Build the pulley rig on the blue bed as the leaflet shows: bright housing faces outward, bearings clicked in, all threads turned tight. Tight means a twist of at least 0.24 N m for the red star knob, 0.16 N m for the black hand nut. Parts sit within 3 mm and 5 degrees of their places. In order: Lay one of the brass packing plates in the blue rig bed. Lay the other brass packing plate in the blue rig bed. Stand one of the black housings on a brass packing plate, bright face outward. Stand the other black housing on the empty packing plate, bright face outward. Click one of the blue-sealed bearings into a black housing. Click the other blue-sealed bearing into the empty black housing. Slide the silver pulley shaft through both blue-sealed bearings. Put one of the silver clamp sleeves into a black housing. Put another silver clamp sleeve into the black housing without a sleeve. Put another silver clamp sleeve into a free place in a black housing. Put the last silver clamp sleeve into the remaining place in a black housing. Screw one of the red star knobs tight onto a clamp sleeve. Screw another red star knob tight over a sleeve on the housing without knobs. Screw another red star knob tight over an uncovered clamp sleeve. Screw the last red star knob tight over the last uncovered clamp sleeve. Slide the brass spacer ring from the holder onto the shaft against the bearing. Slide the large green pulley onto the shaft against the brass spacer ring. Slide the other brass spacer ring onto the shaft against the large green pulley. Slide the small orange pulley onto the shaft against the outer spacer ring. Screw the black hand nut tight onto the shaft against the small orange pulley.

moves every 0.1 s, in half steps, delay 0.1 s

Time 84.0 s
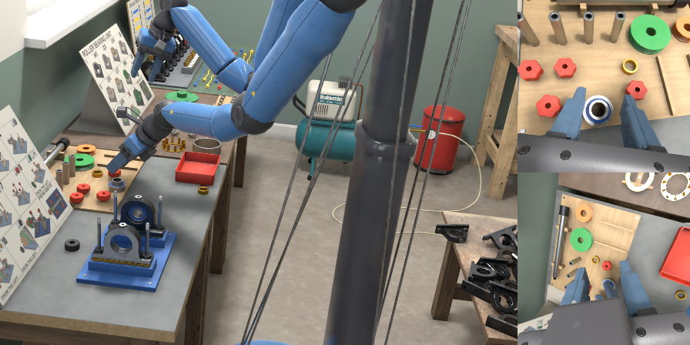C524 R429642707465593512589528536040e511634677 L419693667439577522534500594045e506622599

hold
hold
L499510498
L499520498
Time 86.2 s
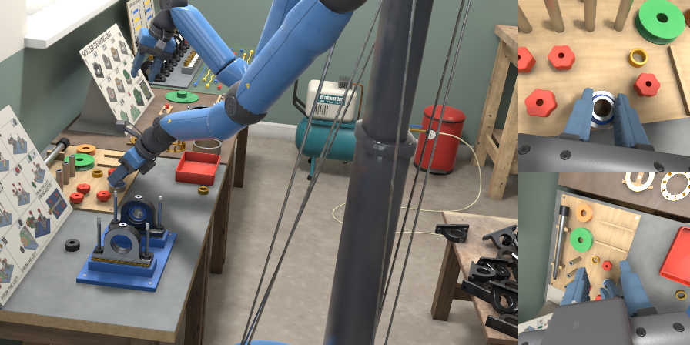C524 R429642707465593512589529536040e511634677 L419702667440577521534500594028e502618603

L494448472502482489500
L494432448502472479500
L492422424504462472500
L492422404505454469500
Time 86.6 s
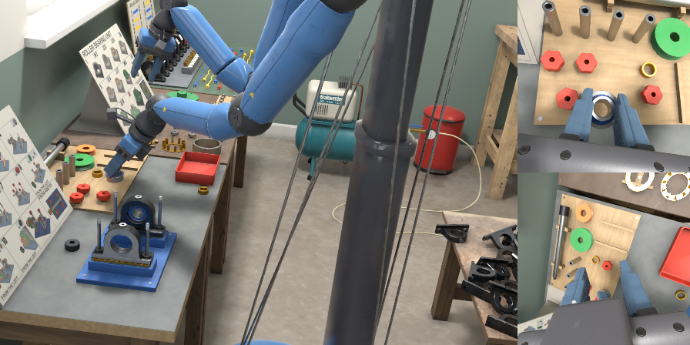C524 R429642707465593512589529536040e511634677 L418690658447584514518495598028e505622597

L496428389505450466500
L501436383508448467500
L506446379509448469500
L512452377511448467500
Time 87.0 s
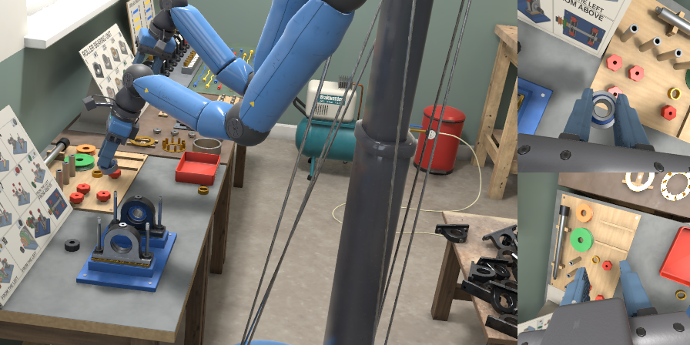C524 R429642707465593512589529536040e511634677 L417675634466594502479490597028e503625589

L521460376514448468500
L525468375516446468500
L528474376519446469500
L534480376524444468500
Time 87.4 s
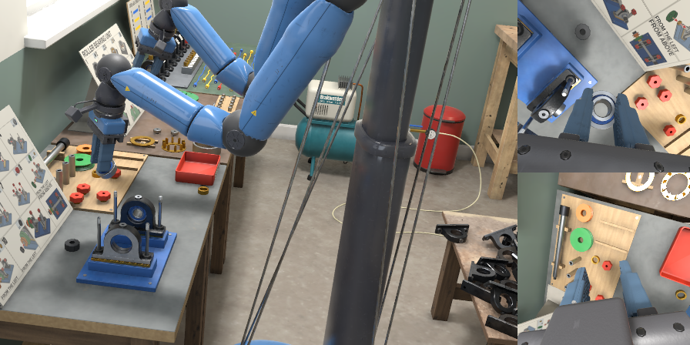C524 R429642707465593512589529536040e511634677 L422667607488599505441489580028e502627579

L538490379528444470500
L537498381530444470500
L537510384534446472500
L536522387540448476500
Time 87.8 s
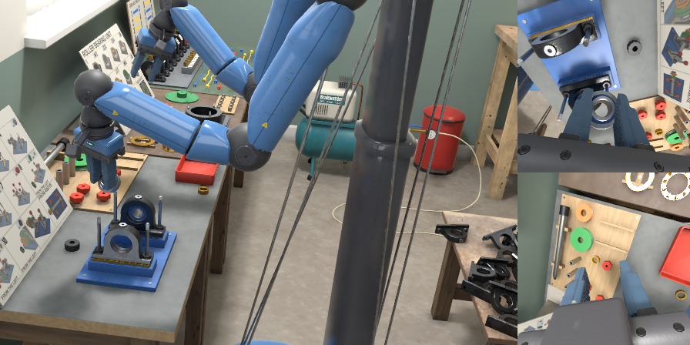C524 R429642707465593512589529536040e511634677 L430665581505596527411492545028e504629566

L535540395542454479500
L533554402543460484500
L528568420541472488500
L522578442537484490500
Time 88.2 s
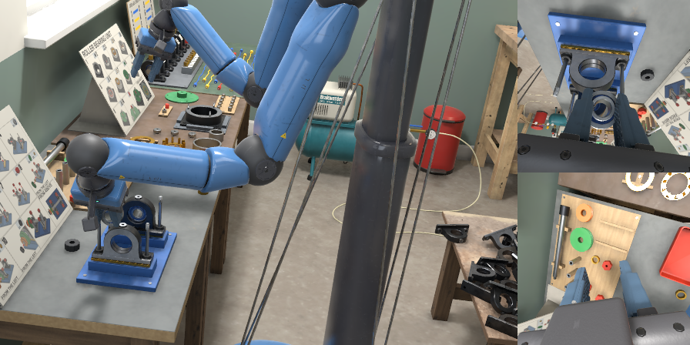C524 R429642707465593512589529536040e511634677 L437675558504581558401497512028e509630554

L516576471531494492500
L513566498524500495500
L509544516515502497500
L505520521507502500500
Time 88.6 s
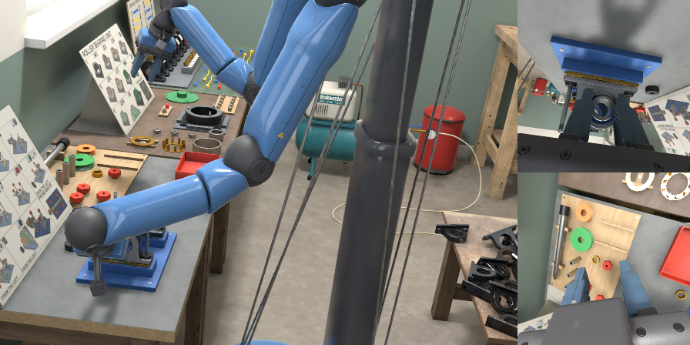C524 R429642707465593512589528536040e511634677 L441691554506566575400500508028e505627546

L503504515
hold
hold
L500500500502500499500
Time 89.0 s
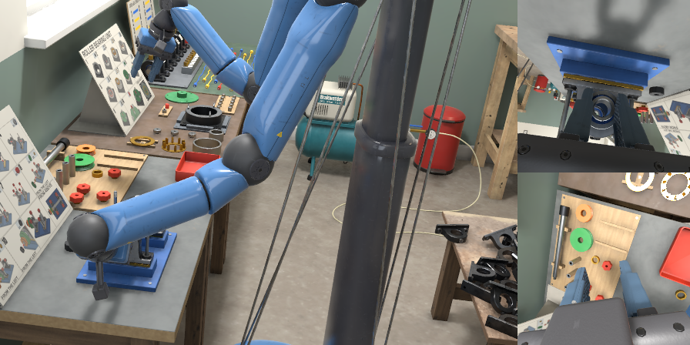C524 R429642707465593512589529536040e511634677 L441692556506564576400500508028e504627546

hold
L499498498
hold
L502498503
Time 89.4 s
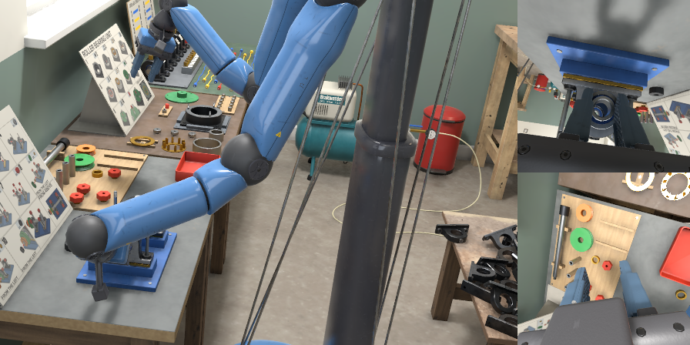C524 R429642707465593512589528536040e511634677 L441693556506564577400500508028e504627546

L501500509
L501500512498500501500
L501498512
L503498510
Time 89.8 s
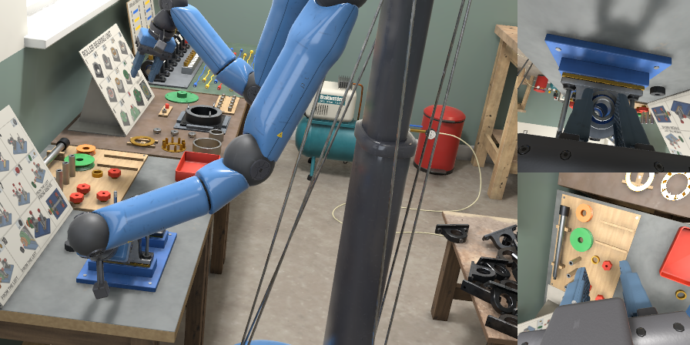C524 R429642707465593512589529536040e511634677 L441693558506565576400500508028e505628547

L503498510502500499500
L503498510
L501500509
L499500506
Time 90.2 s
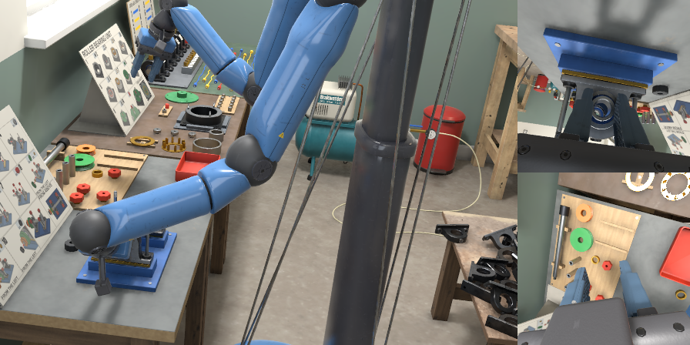C524 R429642707465593512589529536040e511634677 L442693560507564576400500508028e506628548

hold
L500498500
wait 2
L500498503
L501498504
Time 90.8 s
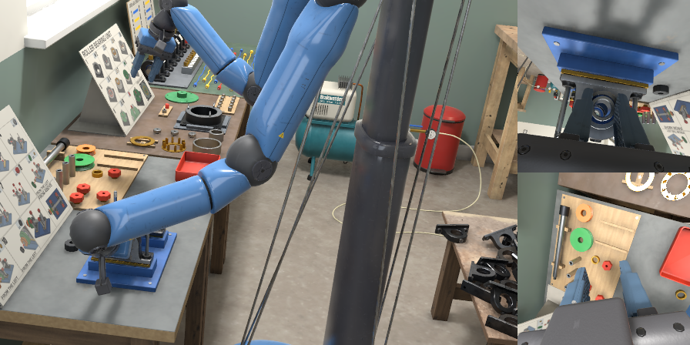C524 R429642707465593512589529536040e511634677 L441693561507564576400500508028e506628548

L501500509
L502500513
L502500516
L502502516
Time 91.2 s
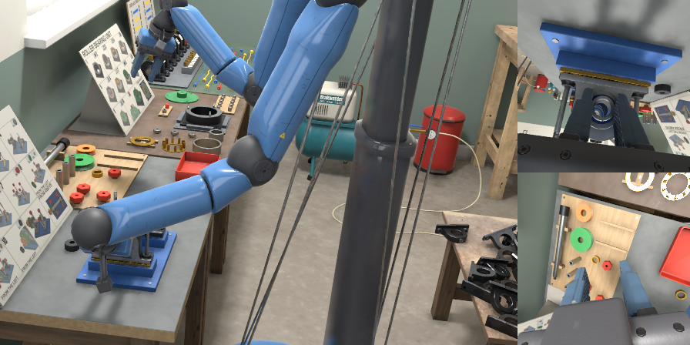C524 R429642707465593512589528536040e511634677 L442693562506565576400500508028e507629549

L502504523
L503506528
R499502506500500500500 L504506529
L504506532
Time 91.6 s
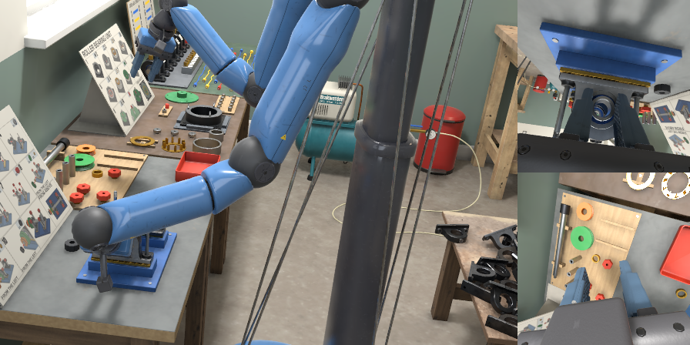C524 R429642705465593513589528536040e511634677 L442693562506565576400500508028e507629549

hold
hold
hold
hold
L503506525
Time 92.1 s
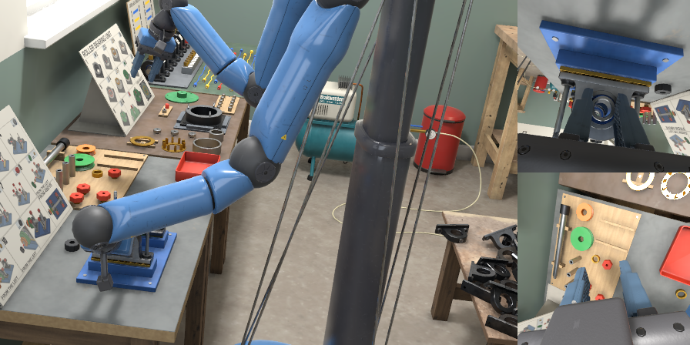C524 R429642706465593513589528536040e511634677 L442692563506565576400500508028e507629550

L501506519
L500502507
L499500498
L498500494
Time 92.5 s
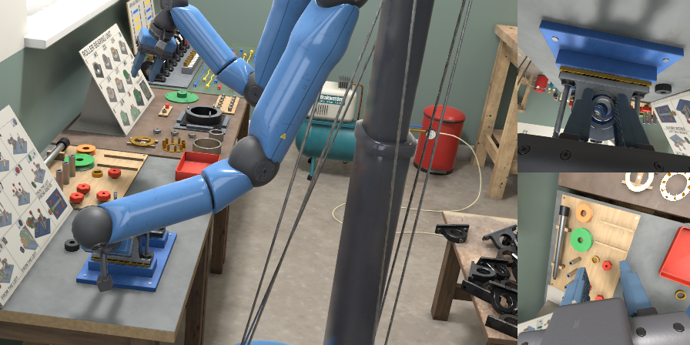C524 R430642707465593513589528536040e511634677 L442692563507565576400500508028e507629550

L497498492
hold
hold
hold
